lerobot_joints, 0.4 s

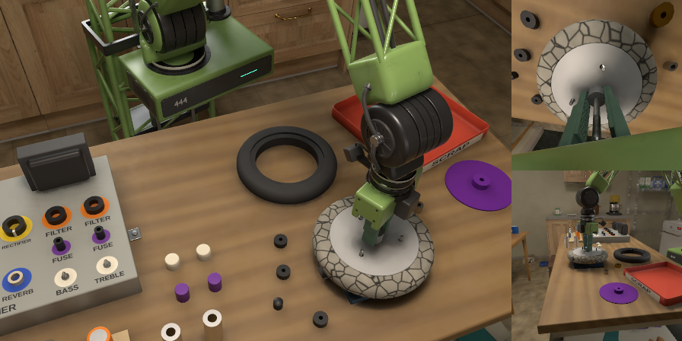R joints 4 34 107 0 39 -16, 805 -46 66, 0 0 -100, -21 98 0, 24. Torso joints 567. Base. Camera 1107 -507 769, -55 40 -73, 58 81 0
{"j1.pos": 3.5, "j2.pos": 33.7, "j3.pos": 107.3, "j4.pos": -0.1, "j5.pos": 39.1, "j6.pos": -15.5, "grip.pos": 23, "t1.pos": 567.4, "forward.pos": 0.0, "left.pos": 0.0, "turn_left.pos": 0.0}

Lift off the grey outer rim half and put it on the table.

{"j1.pos": 3.5, "j2.pos": 33.5, "j3.pos": 107.1, "j4.pos": -0.1, "j5.pos": 39.5, "j6.pos": -11.8, "grip.pos": 0, "t1.pos": 567.5, "forward.pos": -0.1, "left.pos": -0.2, "turn_left.pos": 0.0}
